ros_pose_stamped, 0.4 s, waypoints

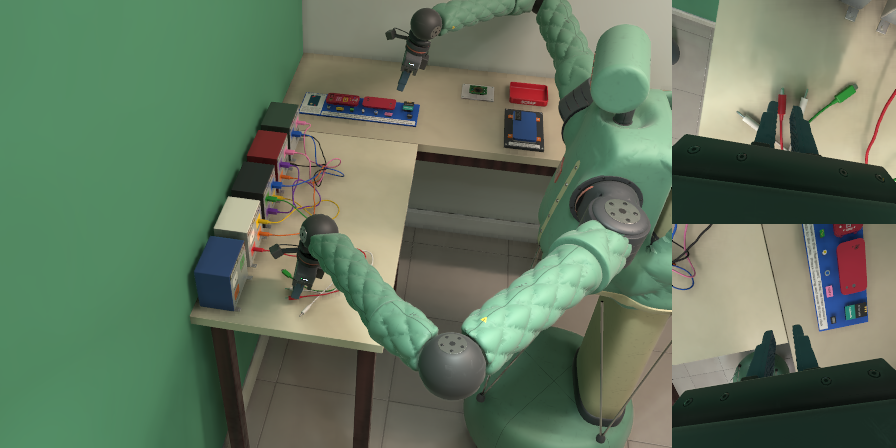R 590 -422 201, 26 0 -97, -2 -100 0, 23. L 768 293 32, 27 2 -96, 6 -100 0, 17. Base. Camera 492 1459 1366, 11 -72 -68, -99 -16 1
right_pose: {position: {x: 0.5900, y: -0.4224, z: 0.2010}, orientation: {x: -0.991, y: 0.012, z: -0.132, w: 0.000}}
right_gripper: {position: 0.0229}
left_pose: {position: {x: 0.7681, y: 0.2926, z: 0.0319}, orientation: {x: -0.990, y: -0.027, z: -0.137, w: 0.006}}
left_gripper: {position: 0.0169}
base: {forward: 0.0000, left: 0.0000, turn_left: 0.000}

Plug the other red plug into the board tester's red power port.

right_pose: {position: {x: 0.5899, y: -0.4224, z: 0.2008}, orientation: {x: -0.991, y: 0.012, z: -0.132, w: 0.000}}
left_pose: {position: {x: 0.7695, y: 0.2938, z: 0.0194}, orientation: {x: -0.978, y: -0.115, z: -0.171, w: 0.021}}
base: {forward: 0.0002, left: 0.0001, turn_left: 0.000}
